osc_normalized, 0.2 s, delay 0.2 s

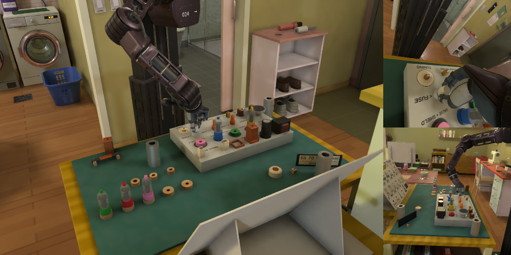R 352 -265 86, 0 0 -100, -35 94 0, 15, tips 14 26 104, 20 54 105, 5 54 105, -8 34 48, -18 33 44. Base. Camera 1000 -1020 640, -58 66 -49, 76 64 -4

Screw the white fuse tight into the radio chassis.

[-0.003, -0.004, -0.007, -0.001, 0.008, -0.641, 1.00, -0.001, 0.036, -0.013, -0.002, -0.017, -0.006, 0.000, -0.013, -0.006, -0.006, 0.004, -0.004, 0.000, 0.000, 0.000, 0.000, 0.000, 0.000]
